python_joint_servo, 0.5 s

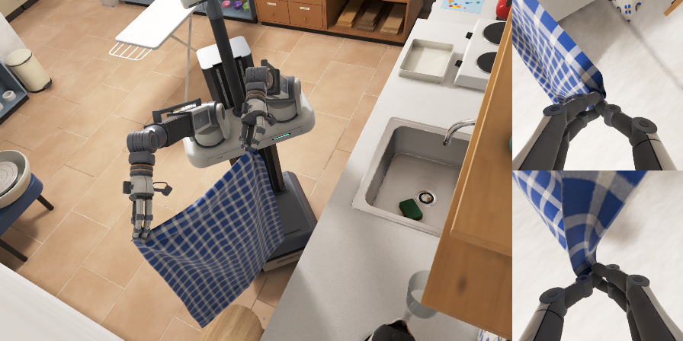R joints 19 129 201 0 -63 -43, 722 -399 1485, 86 -30 -41, 50 54 67, 0, tips 0 -3 143, 12 1 146, -12 3 146. L joints -23 136 49 0 -58 -133, 569 -50 1485, 90 -38 -21, 42 61 67, 0, tips 0 5 144, 12 -4 147, -12 -3 147. Torso joints 689. Camera 1329 -107 2336, -62 4 -78, 28 94 -17
right.servo_j([0.327, 2.243, 0.201, -0.004, -1.092, -0.743])
right.gripper.move(0.000)
right.move_thumb(0.000, -0.003, 0.143)
right.move_index(0.012, 0.001, 0.146)
right.move_middle(-0.012, 0.003, 0.146)
left.servo_j([-0.401, 2.379, 0.049, -0.002, -1.020, -2.329])
left.gripper.move(0.000)
left.move_thumb(0.000, 0.005, 0.144)
left.move_index(0.012, -0.004, 0.147)
left.move_middle(-0.012, -0.003, 0.147)
torso.move(0.689)

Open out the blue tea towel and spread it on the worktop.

right.servo_j([0.325, 2.243, 0.201, -0.006, -1.091, -0.741])
right.move_thumb(0.000, 0.021, 0.127)
right.move_index(0.012, -0.020, 0.133)
right.move_middle(-0.012, -0.019, 0.133)
left.servo_j([-0.397, 2.380, 0.048, 0.003, -1.021, -2.332])
left.move_thumb(0.000, -0.021, 0.126)
left.move_index(0.012, 0.019, 0.133)
left.move_middle(-0.012, 0.021, 0.133)
